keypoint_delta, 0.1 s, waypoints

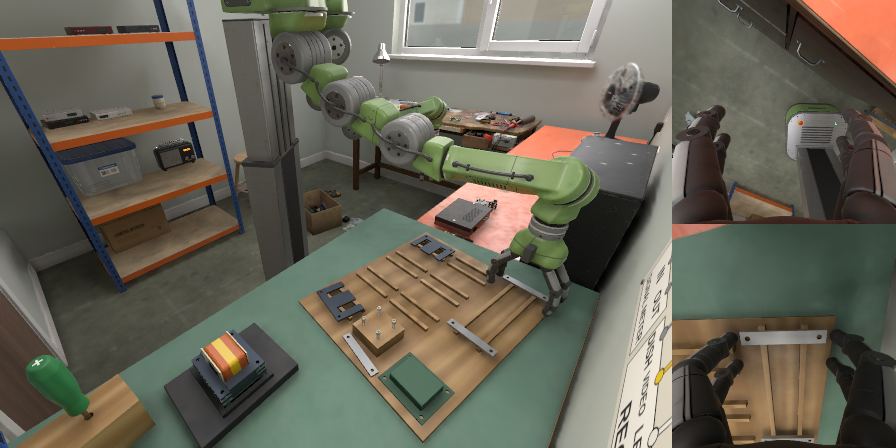R 389 495 497, -1 100 0, 60 0 -80, 103, tips 18 -59 147, 18 60 147, -18 60 147, -18 -59 147. L 365 533 1239, 0 100 0, -21 0 -98, 126, tips 18 74 147, 18 -74 147, -18 -74 147, -18 74 147. Base. Camera 1378, -2 54 84, 100 3 0

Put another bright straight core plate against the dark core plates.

R499502500498501502505499497t500500500i500501500m500501500r500499500 L499500500501499500501499500 B500500500
